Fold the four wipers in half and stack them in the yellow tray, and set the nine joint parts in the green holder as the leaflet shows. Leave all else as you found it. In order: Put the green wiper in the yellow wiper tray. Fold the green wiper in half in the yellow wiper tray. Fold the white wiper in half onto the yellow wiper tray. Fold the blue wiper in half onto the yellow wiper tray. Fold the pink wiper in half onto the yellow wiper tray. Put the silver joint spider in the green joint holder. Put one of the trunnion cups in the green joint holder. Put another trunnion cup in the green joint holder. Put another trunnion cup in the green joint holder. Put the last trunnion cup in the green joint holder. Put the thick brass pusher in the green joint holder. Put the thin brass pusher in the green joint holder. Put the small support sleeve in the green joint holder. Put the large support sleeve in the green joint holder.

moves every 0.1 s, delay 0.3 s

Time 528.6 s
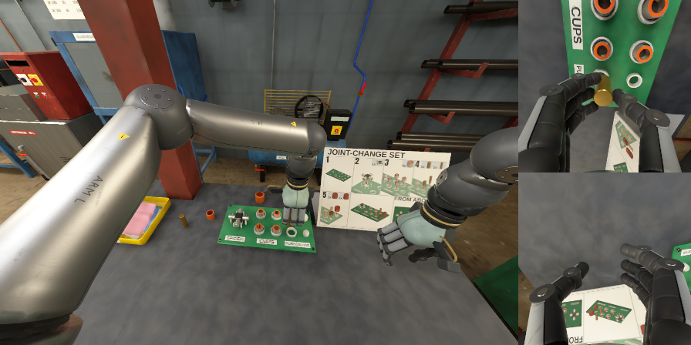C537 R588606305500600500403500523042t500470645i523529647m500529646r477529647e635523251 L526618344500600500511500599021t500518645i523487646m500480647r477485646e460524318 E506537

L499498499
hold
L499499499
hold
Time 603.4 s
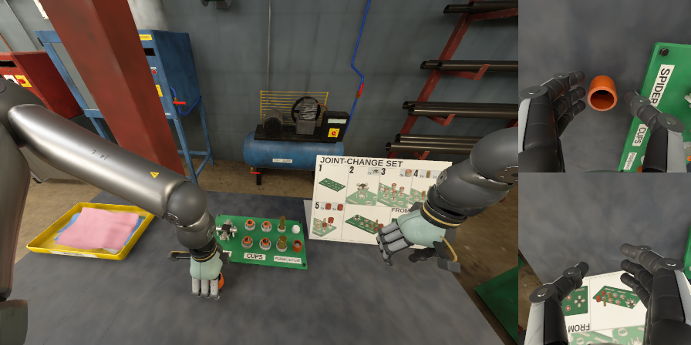C537 R589606305500600500403500523042t500470645i523529647m500529646r477529647e635523251 L466633303500600500511500599052t500536645i523466646m500466646r477466646e407519311 E506537

L500501497t500488500i500512500m500511500r500511500
L500500498t500488500i500512500m500511500r500511500
Lt500497500i500512500m500498500r500511500
Lt500495499i500501500m500503499r500501500
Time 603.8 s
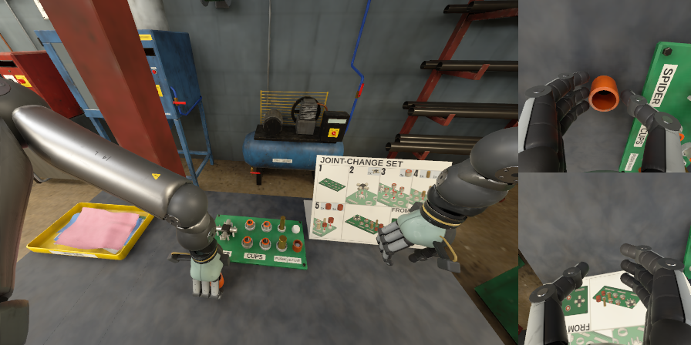C537 R589606305500600500403500523042t500470645i523529647m500529646r477529647e635523251 L467634303500600500511500599039t500530645i523473646m500473646r477473646e407520312 E506537

Lt500487495i500502498m500508497r500502498
Lt500479492i500504497m500514496r500505497
Lt500477491i500507497m500516496r500507497
Lt500478492i500507498m500520495r500508498
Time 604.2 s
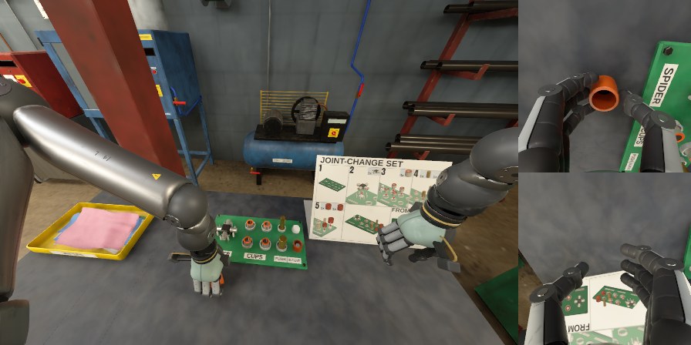C537 R589606305500600500403500523042t500470645i523529647m500529646r477529647e635523251 L467634302500600500511500599035t500526645i523482646m500473647r477482646e408520312 E506537

Lm500522494
Lt500480492
Li500504499
hold
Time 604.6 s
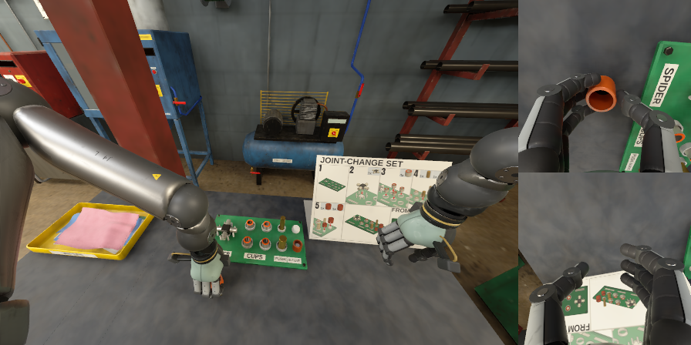C537 R589606305500600500403500523042t500470645i523529647m500529646r477529647e635523251 L467634302500600500511500599033t500522644i523487644m500472647r477484645e408520312 E506537

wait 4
L499494499
L500488499
L505481501
L510478503
L516479505
L520483506
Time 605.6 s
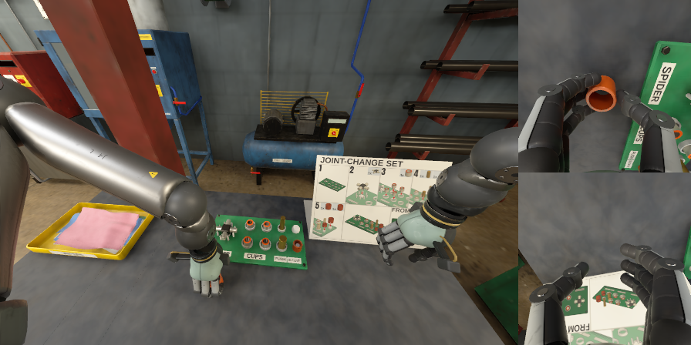C537 R589606305500600500403500523042t500470645i523529647m500529646r477529647e635523251 L467631302500600500511500599033t500522644i523487645m500472647r477484645e407517310 E506537

L522487505
L522489505
L523489505500500499500
L524490504
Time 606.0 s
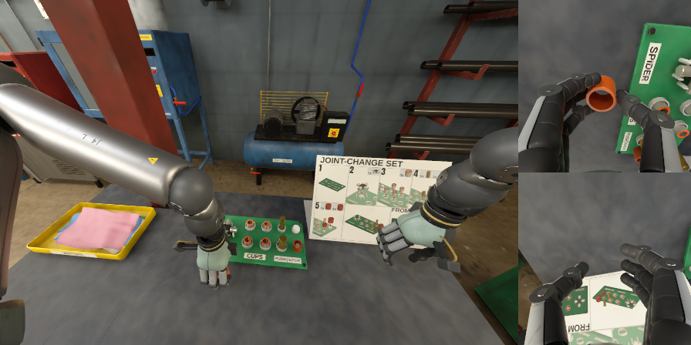C537 R589606305500600500403500523042t500470645i523529647m500529646r477529647e635523251 L474623305500600500511500599033t500522644i523487645m500472647r477484645e413512310 E506537

L525491504
L526492505e524495503
L526493506e524495503
L525493506e522498503
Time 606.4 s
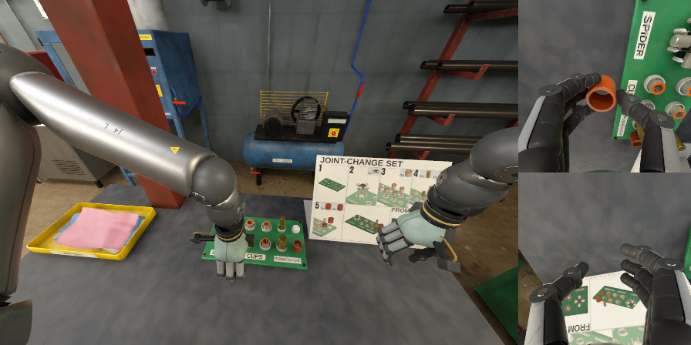C537 R588606305500600500403500523042t500470645i523529647m500529646r477529647e635523251 L484619307500600500511500599033t500522644i523487645m500472647r477484645e419510311 E506537

L524494506e523499502
L524495507
L523495508
L522495510t500481493i500504498m500523493r500508497
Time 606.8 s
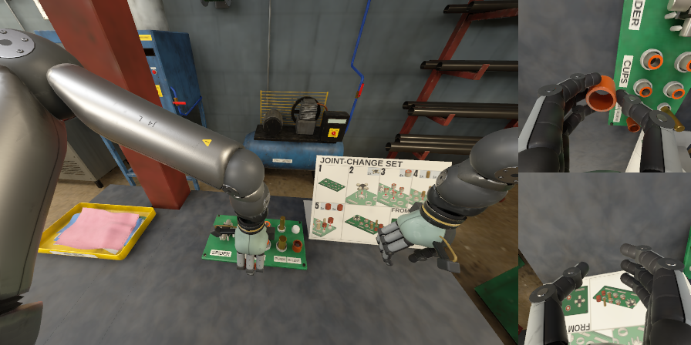C537 R588607305500600500403500523042t500470645i523529647m500529646r477529647e635523251 L497616310500600500511500599033t500522644i523487645m500472647r477484645e432508312 E506537

L522496511
L522496512
L522496513
L522496514
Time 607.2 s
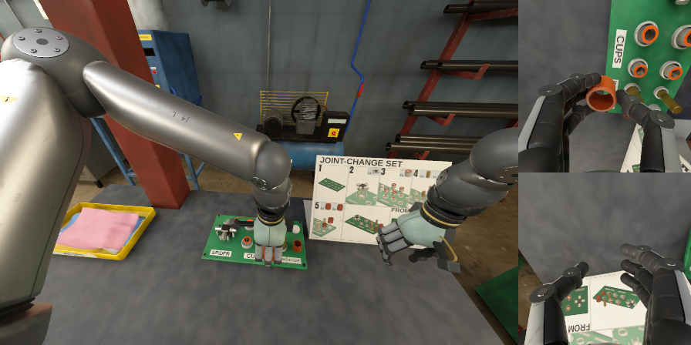C537 R588607305500600500403500523042t500470645i523529647m500529646r477529647e635523251 L507614315500600500511500599033t500522644i523487644m500472647r477484645e441509313 E506537

L521497516
L520497517
L518497518
L516498518e519502498
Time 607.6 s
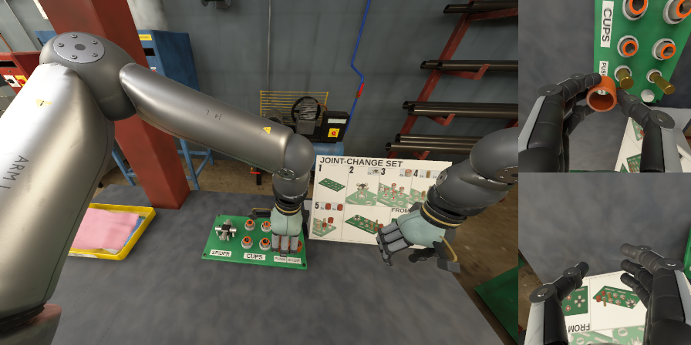C537 R588607305500600500403500523042t500470645i523529647m500529646r477529647e635523251 L517613321500600500511500599033t500522644i523487644m500472647r477484645e451510313 E506537

L513499520e518503498
L511500521e516506499
L510504523e517509500
L508507524
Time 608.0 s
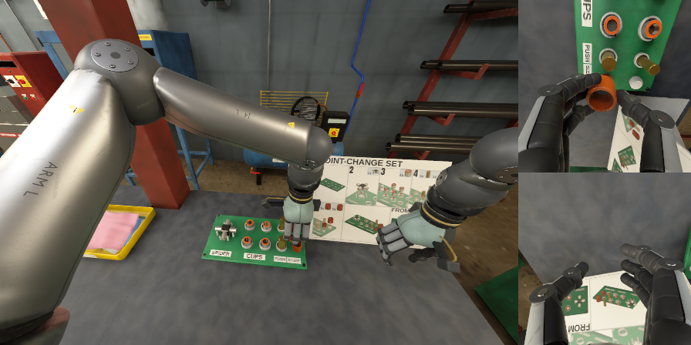C537 R588607305500600500403500523042t500470645i523529647m500529646r477529647e635523251 L525612329500600500511500599033t500522644i523487644m500472647r477484645e459511312 E506537

L507509523
L505511519
L503514514
L501515509
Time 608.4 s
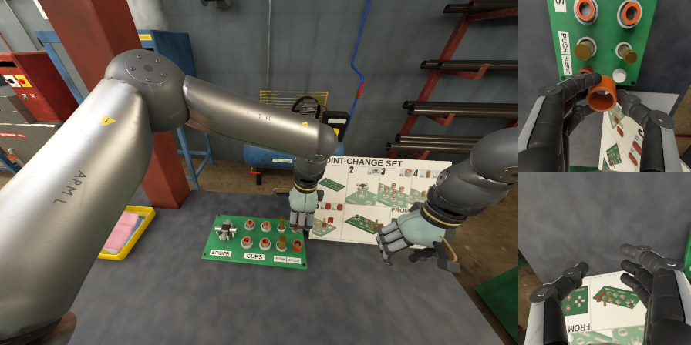C537 R588607305500600500403500523042t500470645i523529647m500529646r477529647e635523251 L530614339500600500511500599033t500522644i523487644m500472647r477484645e464514312 E506537

L499514504
L499511501
hold
L499500499
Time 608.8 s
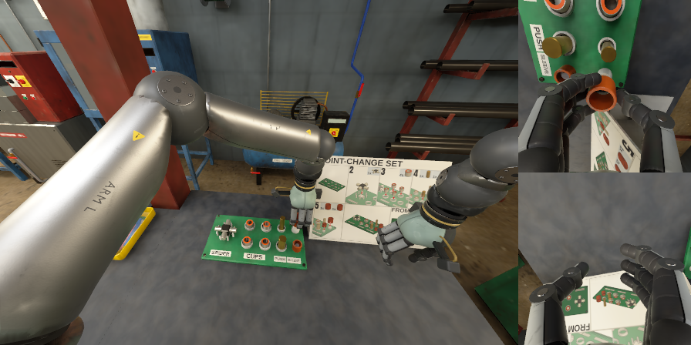C537 R588607305500600500403500523042t500470645i523529647m500529646r477529647e635523251 L532620346500600500511500599033t500522644i523487644m500472647r477484645e468520313 E506537

hold
hold
L498501499498500500500
L497502500496500499500
L498503499
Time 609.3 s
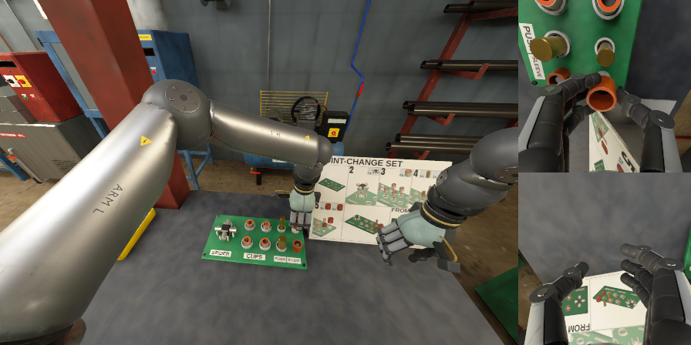C537 R588607305500600500403500523042t500470645i523529647m500529646r477529647e635523251 L532623346500600500511500599033t500522644i523487644m500472647r477484645e469522314 E506537

L499504499
L499505498
L499505499
L499505499
